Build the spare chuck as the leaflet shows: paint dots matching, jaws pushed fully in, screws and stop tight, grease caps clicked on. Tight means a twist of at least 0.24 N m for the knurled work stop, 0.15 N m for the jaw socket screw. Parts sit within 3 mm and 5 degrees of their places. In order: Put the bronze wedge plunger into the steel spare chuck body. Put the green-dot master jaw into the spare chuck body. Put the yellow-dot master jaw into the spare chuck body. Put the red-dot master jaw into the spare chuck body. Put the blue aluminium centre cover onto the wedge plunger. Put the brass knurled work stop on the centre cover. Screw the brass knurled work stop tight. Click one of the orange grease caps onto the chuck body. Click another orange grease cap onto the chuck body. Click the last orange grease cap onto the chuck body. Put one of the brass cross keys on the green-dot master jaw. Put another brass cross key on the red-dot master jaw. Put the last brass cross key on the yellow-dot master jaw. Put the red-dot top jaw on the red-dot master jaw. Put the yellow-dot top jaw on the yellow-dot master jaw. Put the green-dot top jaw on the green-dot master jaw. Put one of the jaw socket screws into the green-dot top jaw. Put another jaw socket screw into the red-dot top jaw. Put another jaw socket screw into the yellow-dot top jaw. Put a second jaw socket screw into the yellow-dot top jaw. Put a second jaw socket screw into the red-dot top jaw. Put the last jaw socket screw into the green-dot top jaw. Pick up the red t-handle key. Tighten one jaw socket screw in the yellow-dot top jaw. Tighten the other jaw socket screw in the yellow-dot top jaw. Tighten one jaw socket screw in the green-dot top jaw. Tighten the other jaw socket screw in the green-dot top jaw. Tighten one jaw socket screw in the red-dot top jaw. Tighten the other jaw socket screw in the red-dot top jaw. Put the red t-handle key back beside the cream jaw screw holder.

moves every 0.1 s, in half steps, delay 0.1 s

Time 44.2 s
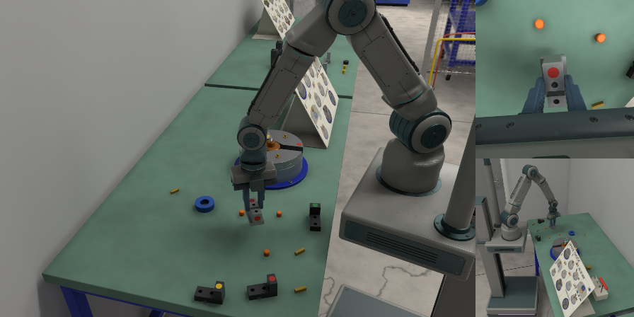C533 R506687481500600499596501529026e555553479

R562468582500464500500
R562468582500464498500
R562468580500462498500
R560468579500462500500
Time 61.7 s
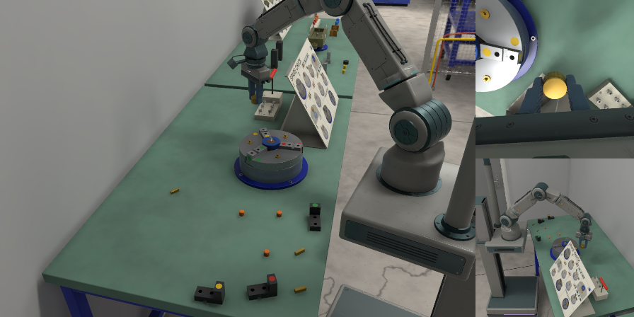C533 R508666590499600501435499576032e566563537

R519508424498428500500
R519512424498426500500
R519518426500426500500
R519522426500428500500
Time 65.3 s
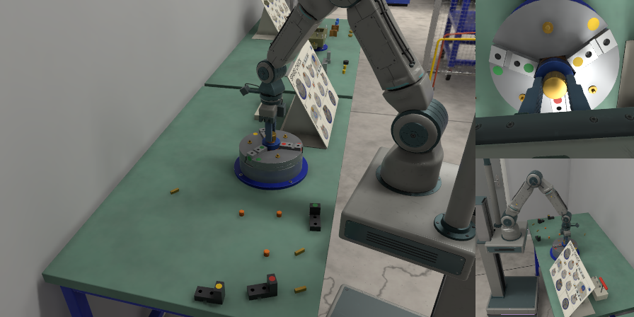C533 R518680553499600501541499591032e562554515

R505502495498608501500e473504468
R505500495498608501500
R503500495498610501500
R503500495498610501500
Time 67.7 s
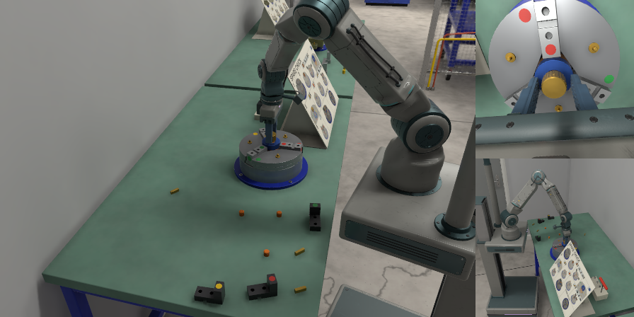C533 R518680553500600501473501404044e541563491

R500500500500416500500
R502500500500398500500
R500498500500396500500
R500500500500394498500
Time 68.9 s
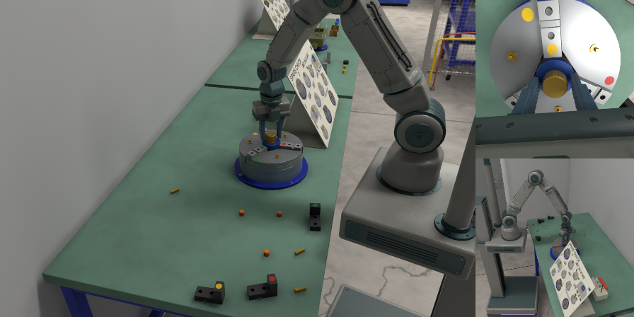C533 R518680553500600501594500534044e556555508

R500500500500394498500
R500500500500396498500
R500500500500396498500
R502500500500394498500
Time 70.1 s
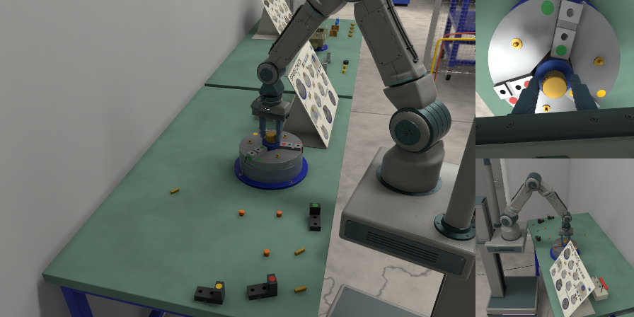C533 R518680553500600501404499529044e570555526

R500500498499396498500
R500500500500394500500
R500500500500402500500
R500500500500440500500
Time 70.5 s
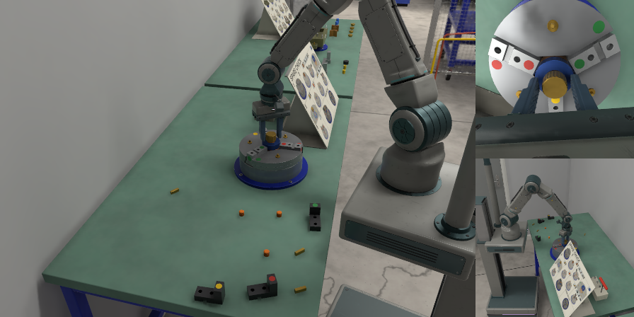C533 R518680553500600501411500454044e574556533

R500500500500478500500e500500500
hold
R500500500
hold
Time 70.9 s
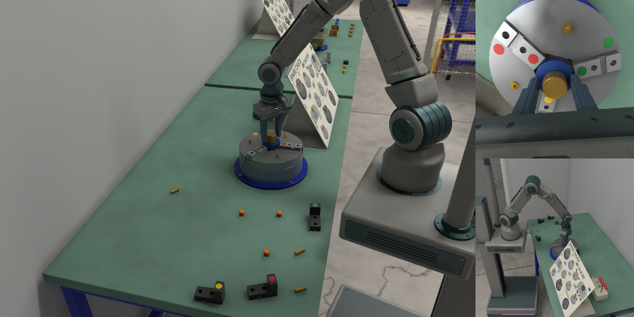C533 R518680553500600501416500445044e574556533

R500500500500502500460
R500500500500502500460
R500500500500500500462
hold
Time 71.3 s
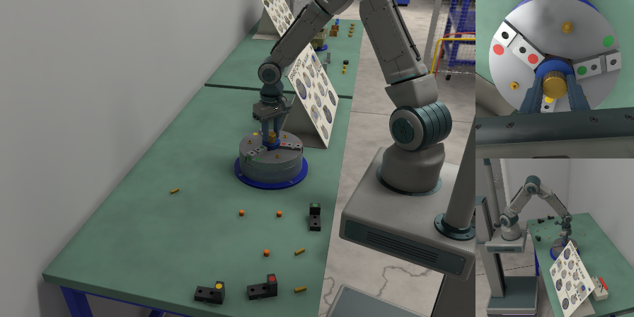C533 R518680553500600501416500446032e574556533

R500500500500508500500
R500502500500524500500
R500502500500550500500
R500502500500582500500
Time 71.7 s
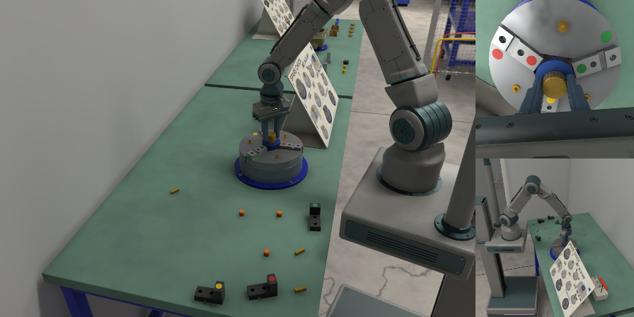C533 R518680553500600501410500457032e574556532

R500502500500604502500
R500502500500612502500
R500502500500612502500
R502502500500612502500
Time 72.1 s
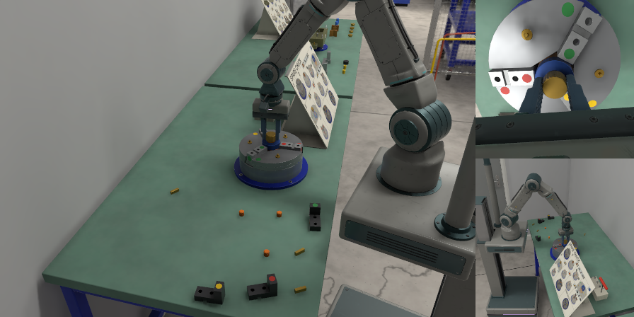C533 R518680553500600500405500532032e570555527

R502502500501612502500
R502502500502612500500
R502502500500610500500
R502500500500610502500
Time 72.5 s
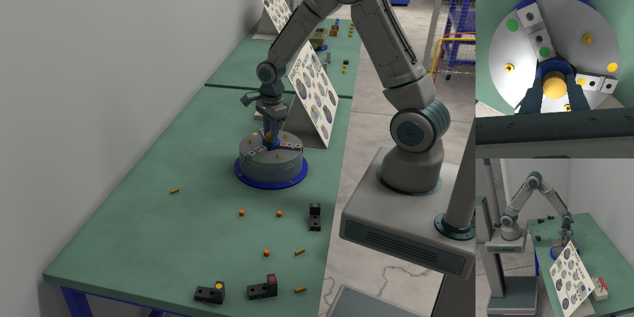C533 R518680553500600500470500595032e564554520

R502500500500612502500
R502500500500612500500
R502500500500610500500
R502500500500610500500
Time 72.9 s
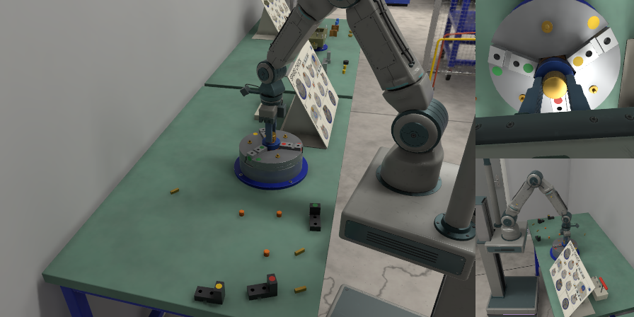C533 R518680553500600501542500591032e561554515

R502500500500612500500
R500500498500612502500e473506466
R500500498500610502500
R500500498500610502500
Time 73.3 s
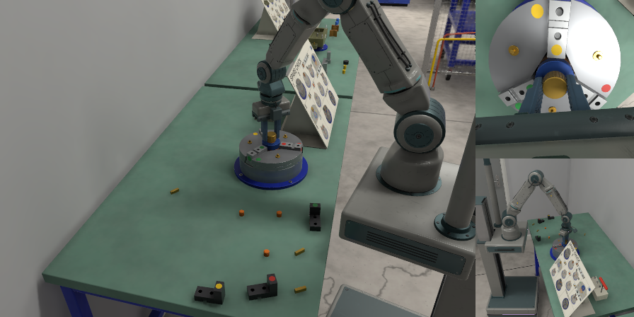C533 R518680553500600501596500529032e556555509

R500500500500610502500
R500500500500610502500
R500498500501610502500
R500498500501610502500
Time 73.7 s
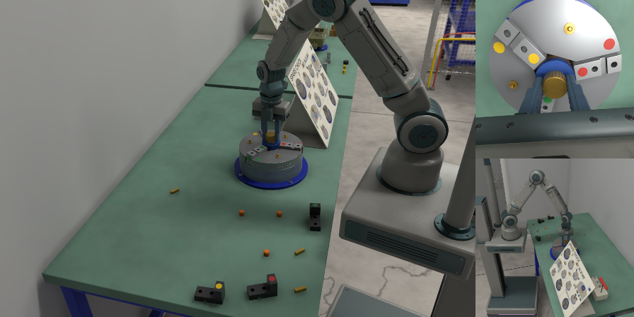C533 R518681553501600500580500440032e549558501

R498498500501610502500
R498498500501612502500
R498498500501612502500
R498498500501610502500
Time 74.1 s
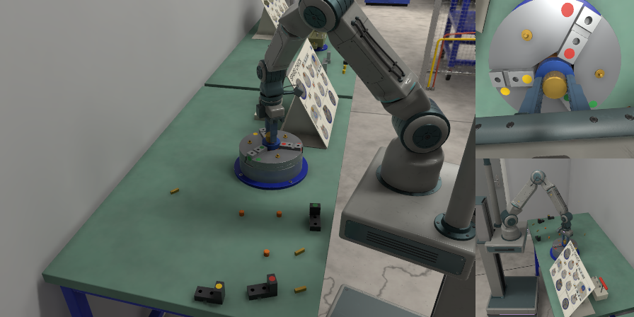C533 R518681553501600500519500402032e545561496

R498498501501584502500
R498498501501540502500
hold
R498498501502500500500
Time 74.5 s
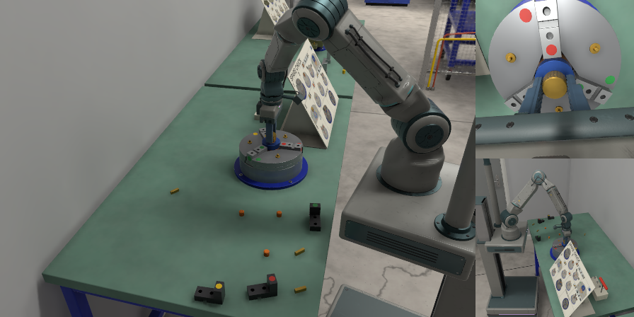C533 R518681553500600500470500405032e541564491

hold
hold
R498498501502498500512
hold
hold
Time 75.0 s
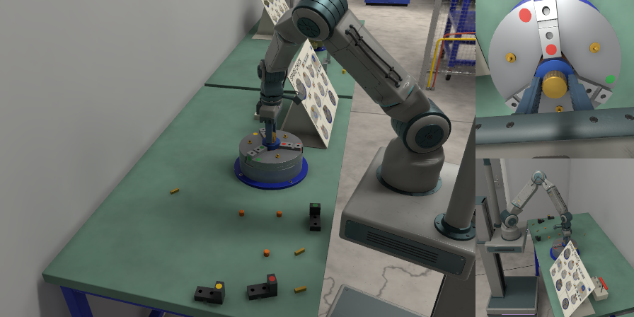C533 R518680553500600500470500405044e541564491

hold
R502500500500476500500
R502500500500434500500
R502500500500404498500
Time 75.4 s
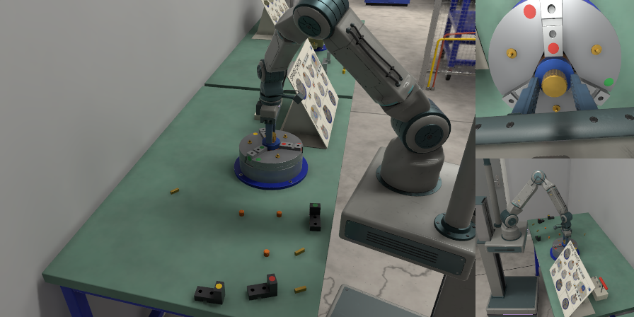C533 R518680553500600501484501401044e541563491

R500500500500396498500
R500500500500396500500
R500500500500394500500
R502500500500394498500e521488524
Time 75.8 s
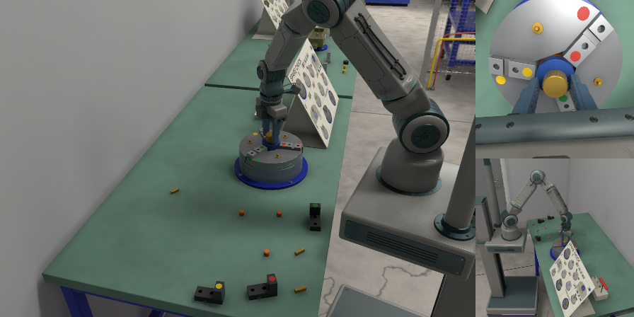C533 R518681553500600501558501419044e547559498

R500498500500394498500
R499500498500396500500
R500500500500396500500
R502500500500394498500
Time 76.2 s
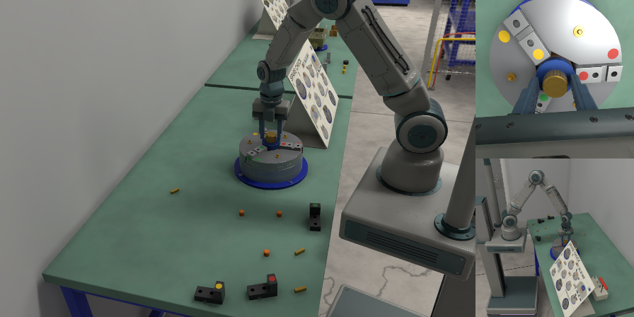C533 R518680553500600501600501495044e553556505

R500500500500394498500
R500500500500396500500
R500500500500396500500
R502500500500394498500
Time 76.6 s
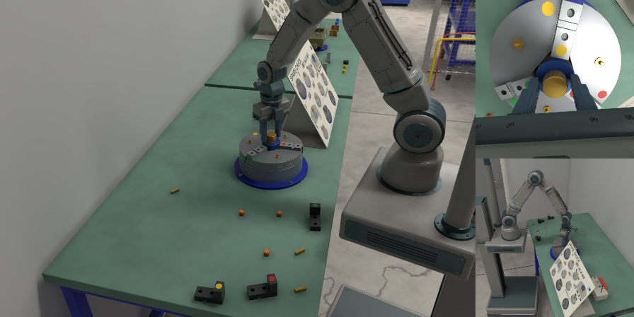C533 R518680553499600501580500560044e557555510

R500500500500394498500
R500500500500396498500
R500500500500396500500
R500500500500396500500
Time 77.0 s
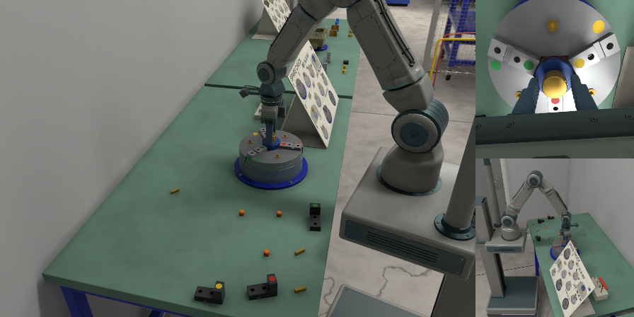C533 R518681553500600501512499599044e561554516

R500500500500396498500
R500500500500394498500
R500500500500394500500
R502500500500396500500e517502521
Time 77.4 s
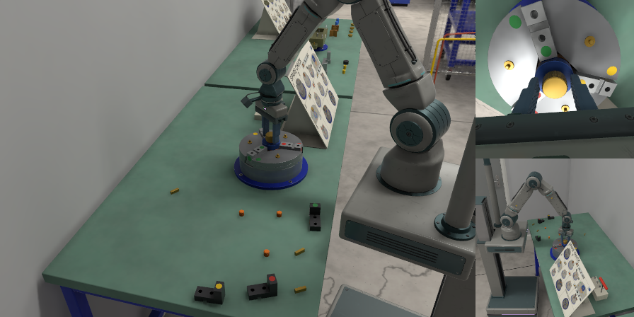C533 R518680553500600501430499571044e567554523

R502500500500396498500
R500500498500394498500
R500500500500394500500
R500500500500396500500
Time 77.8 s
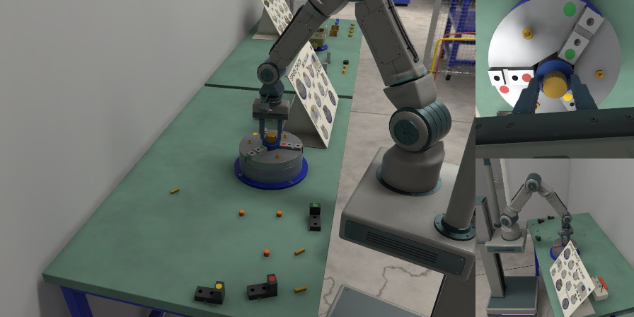C533 R518680553500600501400500509044e570555527

R500500500500396498500
R500500500500418498500
R500500500500460500500
hold
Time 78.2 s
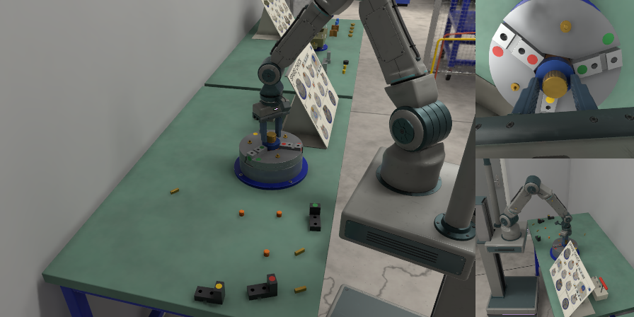C533 R518680553500600501416501445044e574556533

hold
R500500500500502500460
R502500500500502500460
R500500500500500500462
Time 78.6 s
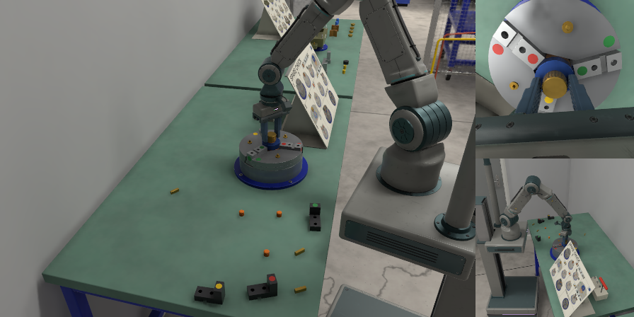C533 R518680553500600501416500446032e574556533

hold
R500500500500504500500
R500502500500516500500
R500502500500534500500
R500502500500566502500
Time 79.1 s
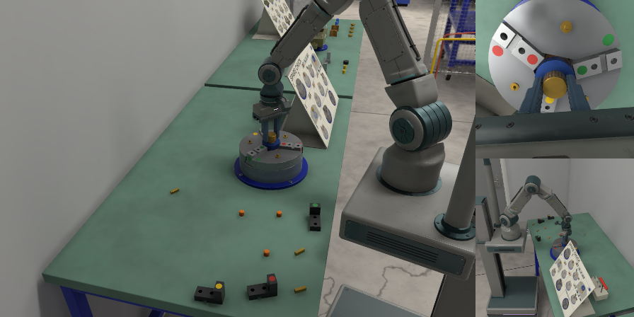C533 R518680553500600501413500450032e574556533

R500502500500596502500
R500502500500610502500
R500502500500612502500
R500502500500612502500
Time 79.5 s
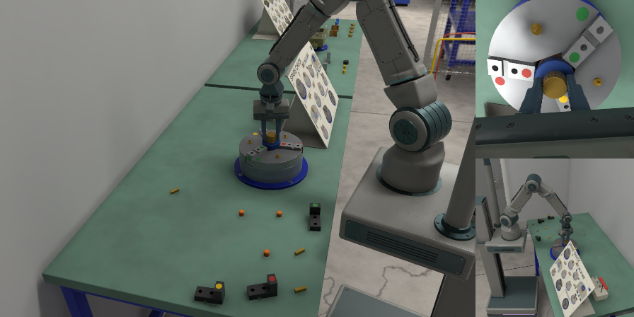C533 R518681553500600501402500522032e569555526

R500502500500610502500
R500502500501610502500
R502500500501612502500
R502500500501612502500
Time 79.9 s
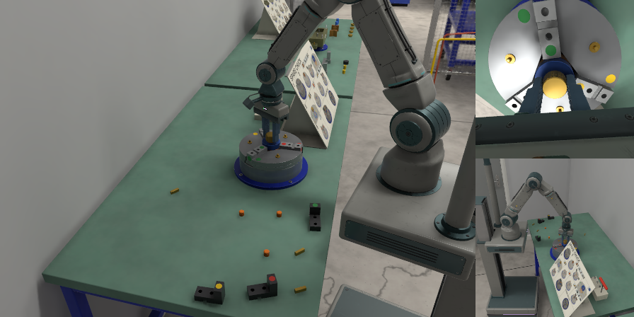C533 R518681553501600500451500587032e565554521

R502500500501610502500
R502500500501610502500e474500465
R502500500502610500500
R502500500502612500500
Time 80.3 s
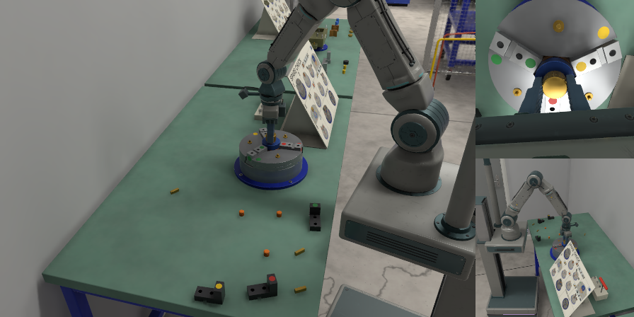C533 R518681553499600500522500598032e561554516

R502500500500612500500
R500500500500610500500
R500500500500610500500
R500500500500610502500
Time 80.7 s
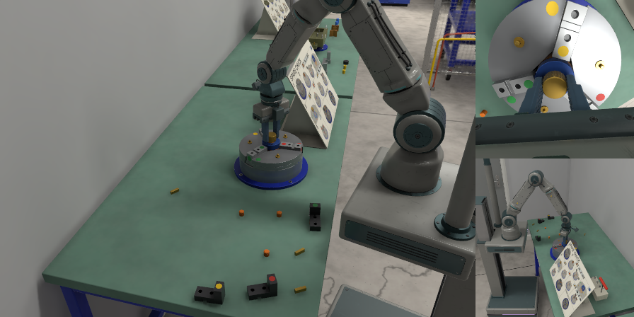C533 R518681553500600501592500540032e555556508

R500500500500610502500
R500498500500610502500
R500498500500612502500
R500498500501612502500
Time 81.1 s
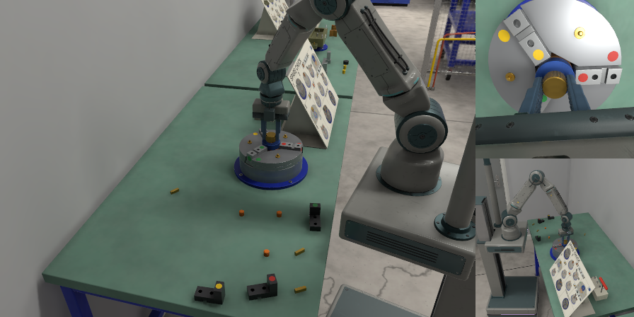C533 R518681553500600500591500458032e549558502

R500498500501610502500
R498498500501610502500
R498498500501610502500
R498498500501610502500
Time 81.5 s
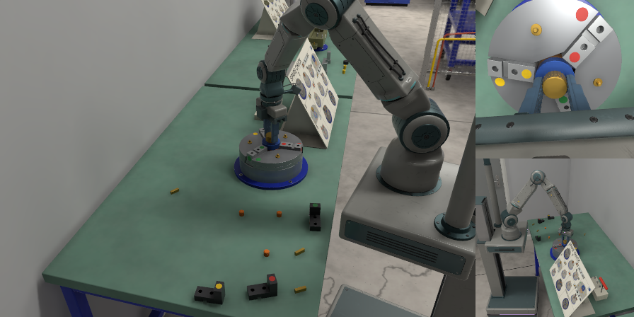C533 R518681553501600500539500408032e545560496

R498498501501602502500
R498498501501564502500
R498498501502522500500
hold
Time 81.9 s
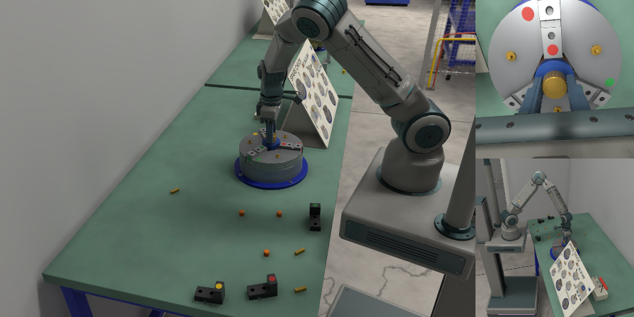C533 R518681553500600500472500404032e540564491

R498498501502500500500
R498498501502500500512
hold
R500498500
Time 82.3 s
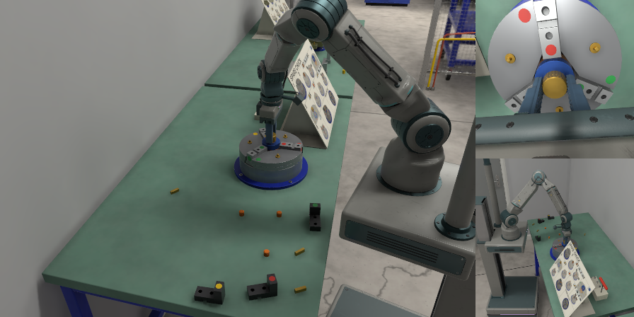C533 R518681553500600500469500405043e540564491

hold
R502500500500492500500
R502500500500454500500
R502500500500416498500
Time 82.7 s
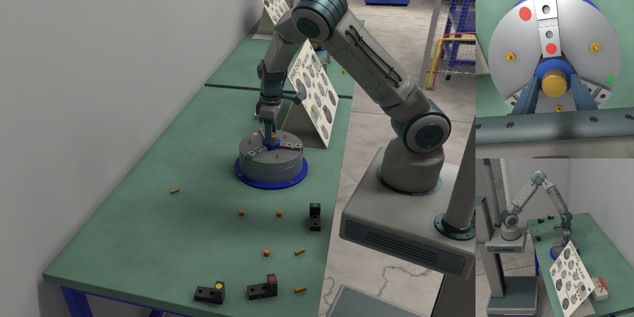C533 R518681553500600501472501404044e541564491

R500500500500398498500
R498500500500394500500e524484527
R500500500500394500500
R502500500500394498500
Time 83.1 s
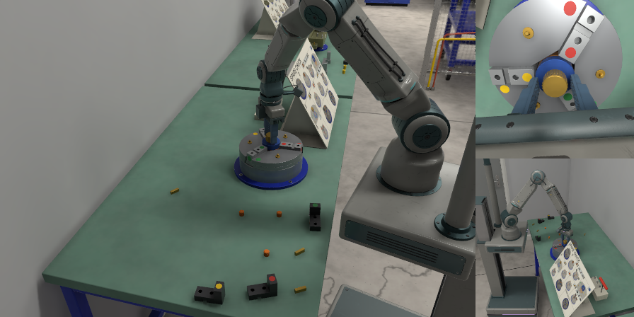C533 R518681553500600501550501413044e547559498

R502500500500396498500
R500500500500396500500
R500500498500394500500
R500500500500394498500
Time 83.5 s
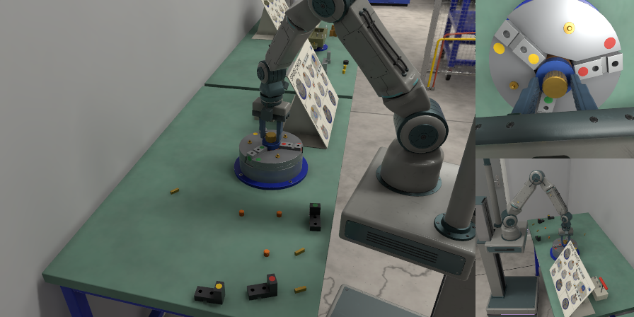C533 R518681553500600501597501475044e552556505

R500500500500396498500
R500500500500396500500
R500498500500394500500
R500500500500394498500
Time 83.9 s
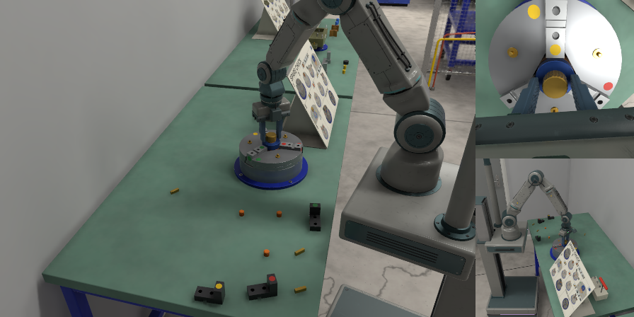C533 R518681553499600501590500543044e556555509

R500500500500396498500
R500500500500396498500
R502500500500396500500
R500500500500394500500
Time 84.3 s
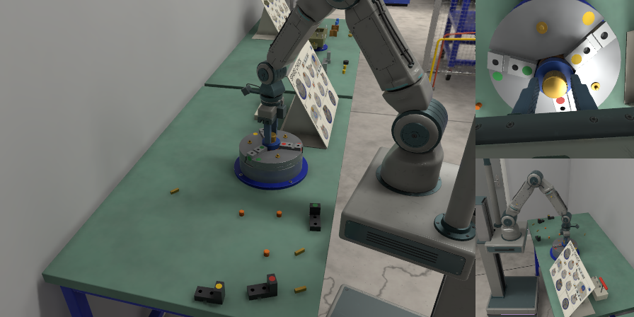C533 R518681553500600501522499598044e562554517

R500500500500394498500
R500500500500396498500
R500500500500396500500
R500500500500394500500
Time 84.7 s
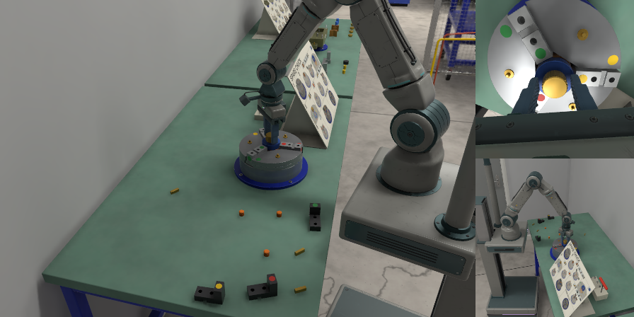C533 R518681553500600501454499589044e565554521

R502500500500394498500e515502520
R500500500500396498500
R500500498500396500500
R502500500500396500500
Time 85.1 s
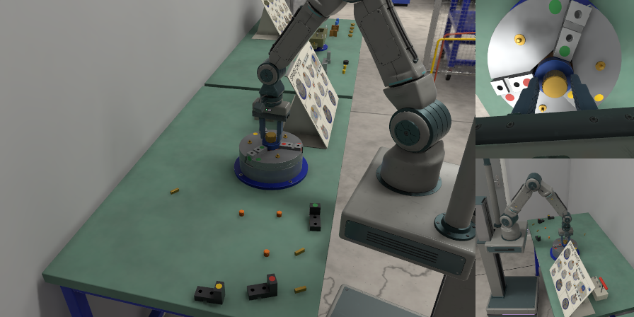C533 R518681553500600501402500520044e570555528

R502500500500394498500
R498500500500402498500
R498500500500440500500
hold
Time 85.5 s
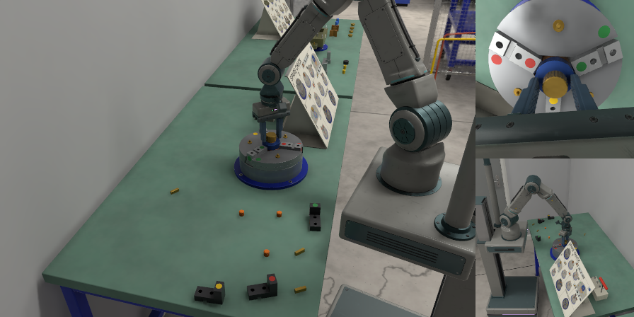C533 R518681553500600501414501449044e574556533

hold
R500500500500500500500
R502500500500500500460
R500500500500500500460
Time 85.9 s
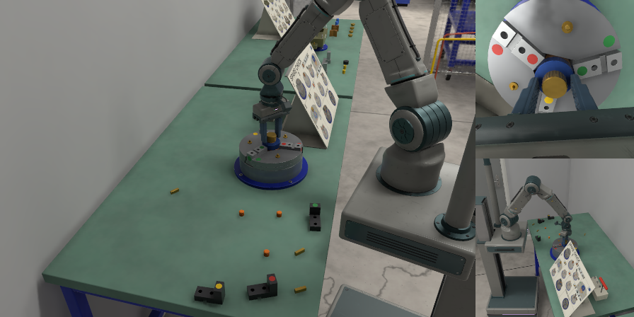C533 R518681553500600501416500446044e574556533

R500500500500500500465
hold
R500500500500508500500
R500502500500524500500
